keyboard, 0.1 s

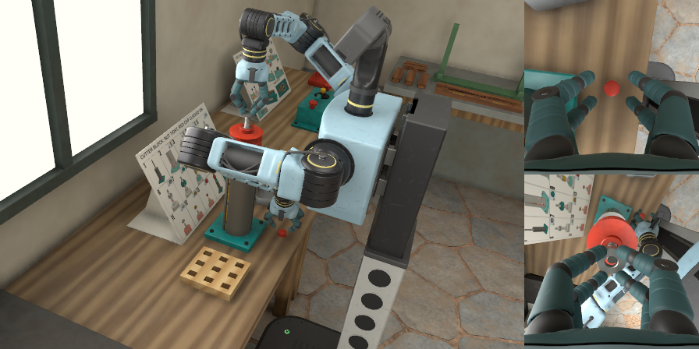R 22 528 1166, 0 100 0, 100 0 -2, 10, tips 19 -13 130, 19 13 130, -19 12 130, -19 -13 130. L 166 901 1171, 12 91 40, 96 0 -28, 39, tips 19 27 131, 19 -27 131, -19 -28 131, -19 27 131. Base. Camera 954, 6 53 85, 99 -11 0

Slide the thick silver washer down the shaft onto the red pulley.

R> f6 x10
